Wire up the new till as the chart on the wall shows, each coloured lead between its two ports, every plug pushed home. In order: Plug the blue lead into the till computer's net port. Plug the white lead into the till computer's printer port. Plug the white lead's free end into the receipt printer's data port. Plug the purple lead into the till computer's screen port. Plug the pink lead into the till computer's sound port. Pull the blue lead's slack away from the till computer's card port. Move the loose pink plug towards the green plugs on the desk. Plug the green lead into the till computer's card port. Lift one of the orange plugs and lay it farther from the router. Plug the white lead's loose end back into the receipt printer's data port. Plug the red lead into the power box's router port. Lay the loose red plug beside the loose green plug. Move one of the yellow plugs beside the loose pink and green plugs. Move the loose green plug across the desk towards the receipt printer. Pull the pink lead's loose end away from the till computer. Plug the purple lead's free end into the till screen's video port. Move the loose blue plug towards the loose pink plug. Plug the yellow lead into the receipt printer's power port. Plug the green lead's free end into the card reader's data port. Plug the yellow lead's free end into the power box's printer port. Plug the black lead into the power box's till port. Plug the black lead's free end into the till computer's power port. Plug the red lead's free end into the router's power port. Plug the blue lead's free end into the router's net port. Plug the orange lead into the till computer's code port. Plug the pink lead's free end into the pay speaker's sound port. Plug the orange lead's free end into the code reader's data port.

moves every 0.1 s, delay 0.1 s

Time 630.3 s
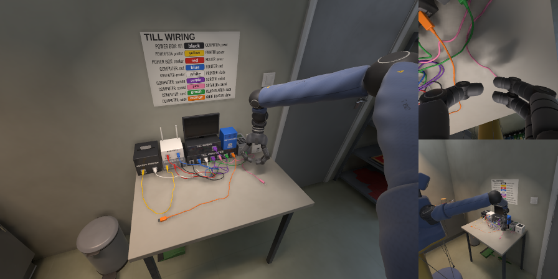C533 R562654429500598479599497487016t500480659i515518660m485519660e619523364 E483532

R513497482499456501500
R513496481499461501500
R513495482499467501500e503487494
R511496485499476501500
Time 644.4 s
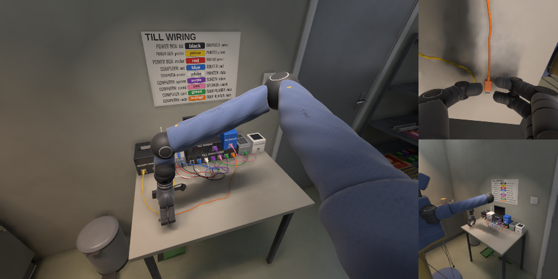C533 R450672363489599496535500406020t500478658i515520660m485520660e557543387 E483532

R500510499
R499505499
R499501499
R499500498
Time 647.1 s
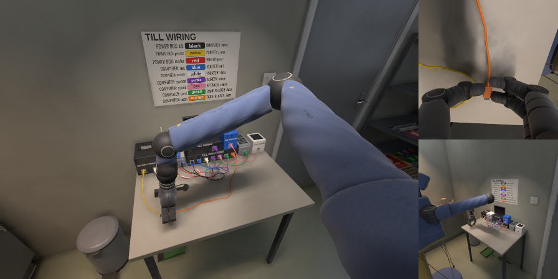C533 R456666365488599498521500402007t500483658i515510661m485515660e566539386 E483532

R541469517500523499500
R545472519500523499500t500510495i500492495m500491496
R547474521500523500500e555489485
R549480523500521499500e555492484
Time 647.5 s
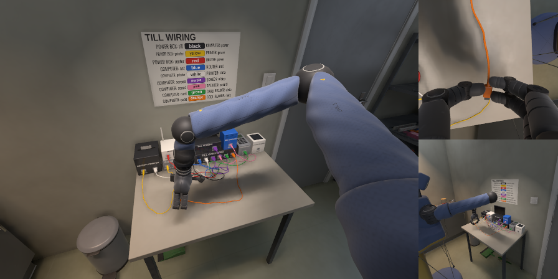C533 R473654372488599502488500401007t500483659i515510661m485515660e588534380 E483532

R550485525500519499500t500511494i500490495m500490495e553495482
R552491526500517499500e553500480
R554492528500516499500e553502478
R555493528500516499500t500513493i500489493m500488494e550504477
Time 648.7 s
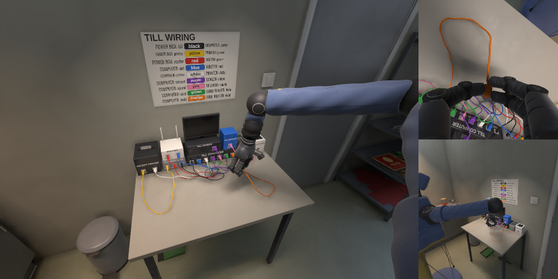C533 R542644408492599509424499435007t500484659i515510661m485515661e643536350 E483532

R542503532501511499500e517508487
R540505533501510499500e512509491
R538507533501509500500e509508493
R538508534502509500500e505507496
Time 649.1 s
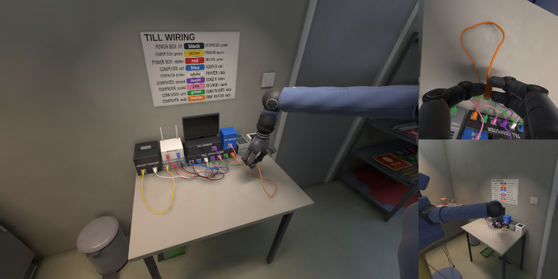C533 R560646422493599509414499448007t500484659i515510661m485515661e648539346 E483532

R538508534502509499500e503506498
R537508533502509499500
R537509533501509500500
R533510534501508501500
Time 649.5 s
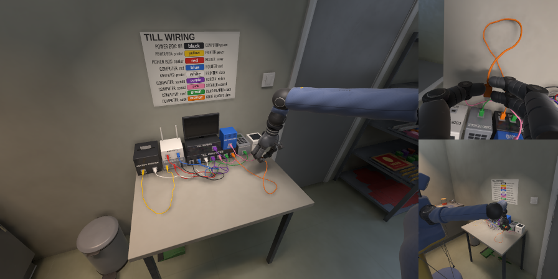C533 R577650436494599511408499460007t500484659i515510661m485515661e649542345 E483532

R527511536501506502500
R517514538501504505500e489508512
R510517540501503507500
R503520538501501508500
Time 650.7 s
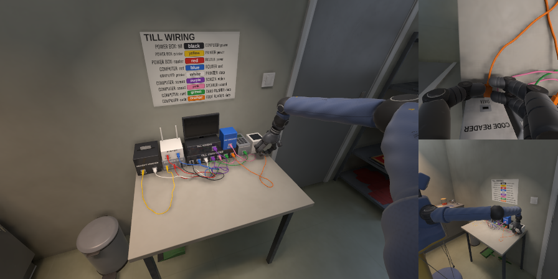C533 R587668468480597511406485469007t500484659i515510661m485515661e635552358 E483532

hold
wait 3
R499497498
hold
R499497499
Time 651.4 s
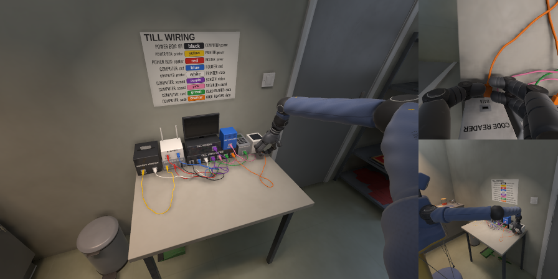C533 R586668468481597511406485468007t500484659i515510661m485515661e636551358 E483532

hold
hold
R499498501501501499500
R498498504502502497500
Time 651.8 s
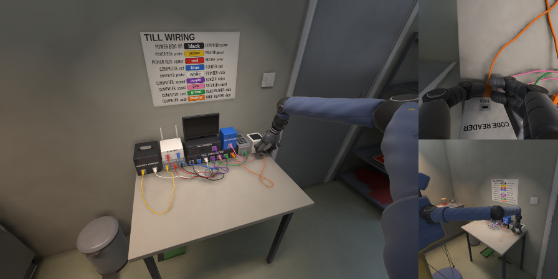C533 R586668468481597511406485469007t500484659i515510661m485515661e635551358 E483532

R496497508502502495500
R495497511502502495500e483497512
R495498510502502496500
R496498508
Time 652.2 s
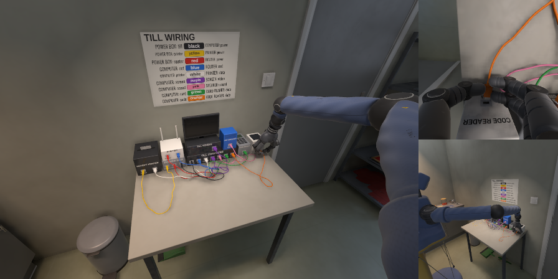C533 R585668473487598514405491471007t500484659i515510661m485515661e631550361 E483532

R498498505
hold
R499498501
hold
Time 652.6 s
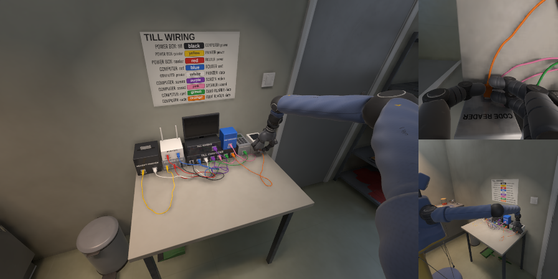C533 R585668475488598515404493472007t500484659i515510661m485515661e629550363 E483532

hold
R498498504
R497498506
R496498508
R496497509
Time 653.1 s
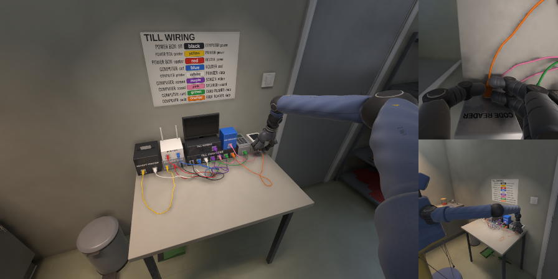C533 R585668476488598515404493472007t500484659i515510661m485516661e628550364 E483532

R497498507
hold
hold
R499498501t500515492m500486493
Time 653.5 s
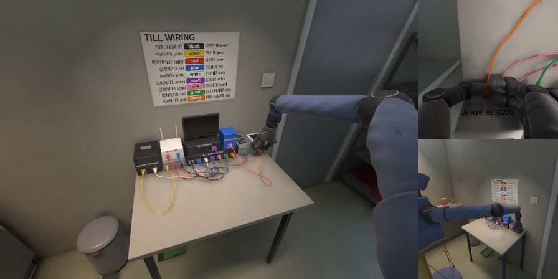C533 R584668477488598515404493472007t500484658i515510661m485516661e627550365 E483532

R499498498t500510494i500492494m500491495
Rt500500498i500503497m500499497
R499498498t500494501i500510499m500505499
R499495497t500493501i500512499m500506499
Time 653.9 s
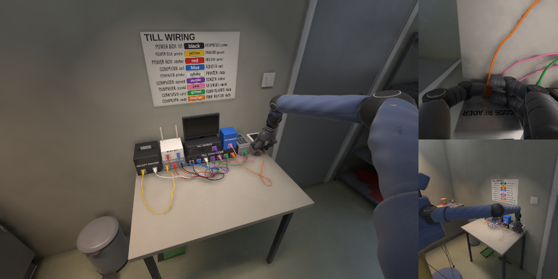C533 R584668477488598515404493472008t500483658i515511660m485516660e628550363 E483532

R500492495t500492502m500507501
R502487490t500497500i500504500
R504483485m500501500
R506477479
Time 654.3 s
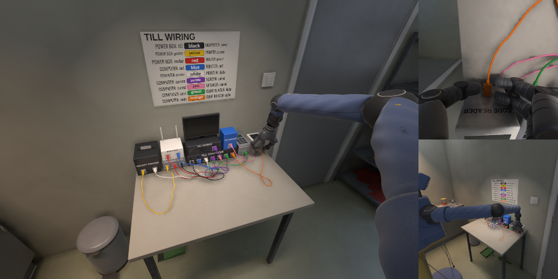C533 R585664474488598516404493472023t500476659i515522660m485522660e632548360 E483532

R507471476t500501500
R505465476e518486484
R501461477500500500500t500499500i500501500m500501500
R491462478502500500500t500499500
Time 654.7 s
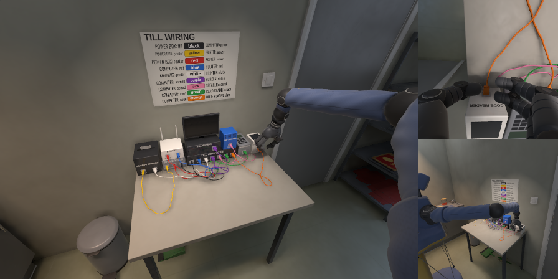C533 R587652465488598516404493472023t500477659i515522660m485522660e641542352 E483532

R479467478504500501500t500497500i500502500m500502500
R463474476506500501500t500498500
R452480474508500502500t500497500i500503500m500503500e508497492
R445483474509500502500
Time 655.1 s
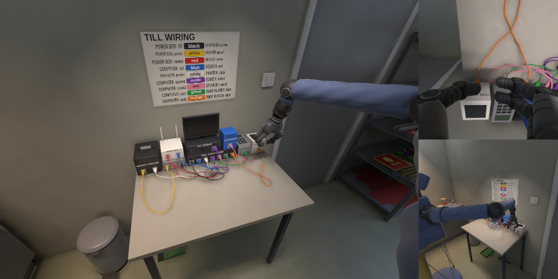C533 R576640456487596524404494472027t500474659i515524660m485524660e647540346 E483532

R443483473510500502500t500497500i500504500m500504500
R443485473510500502500t500497500
R443485473510500503500t500497500i500503500m500503500e496497503
R443485474510500503500t500497500i500503500m500503500
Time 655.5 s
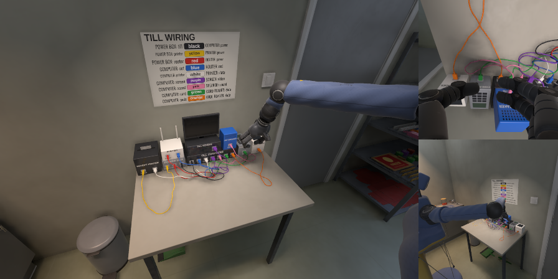C533 R553634446486591538404497471034t500471659i515527660m485528660e647539347 E483532

R443484473510500503500t500497500i500503500m500503500
R443485473510500503500t500497500i500503500m500503500e483496514
R444486473510500502500t500497500i500503500m500503500e478491517
R443485473511500502500t500497500i500503500m500503500e473491520
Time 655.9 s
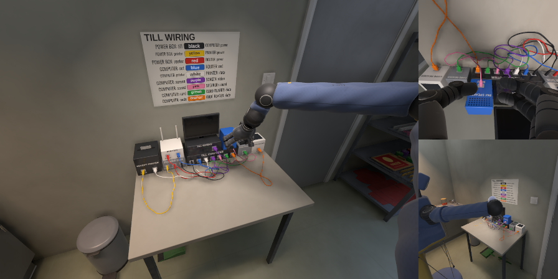C533 R528628436483584551404498472041t500468659i515531660m485531660e639535353 E483532

R444485474511500502500t500497500i500503500m500503500e469492522
R450487477509500502500t500497501i500503501m500503501e469492521
R458489480507499502500e470492518
R472492486505499501500
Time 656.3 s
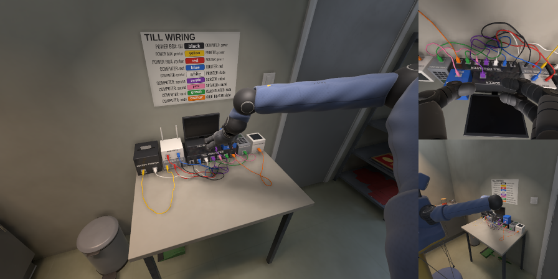C533 R507622427481576563404499472047t500464659i515534660m485534661e626530362 E483532

R484494491503500500500
R493496496502500500500
R497498498
hold
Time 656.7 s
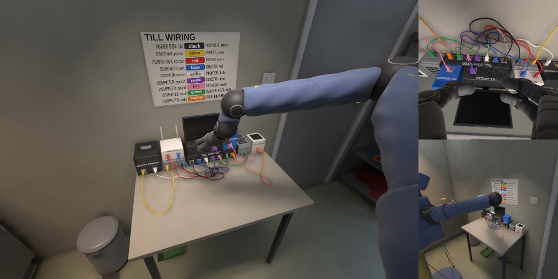C533 R501620424481573566404500472049t500464659i515535661m485535661e621529365 E483532

hold
hold
hold
hold
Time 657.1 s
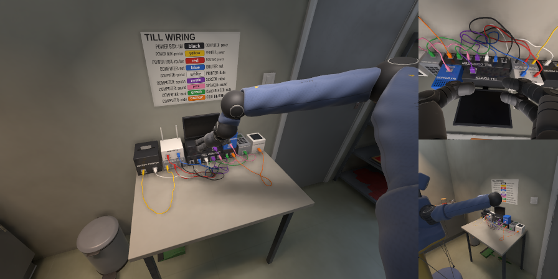C533 R501620424481573566404500471049t500464659i515535661m485535661e621529365 E483532

hold
hold
hold
hold
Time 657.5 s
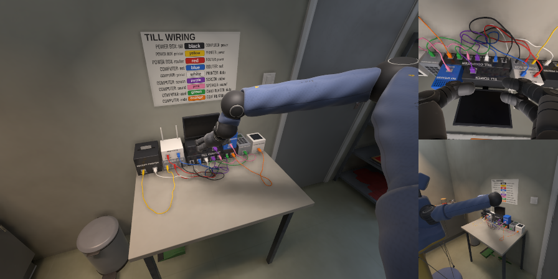C533 R501620424481573566404500471049t500464659i515535661m485535661e621529364 E483532

done
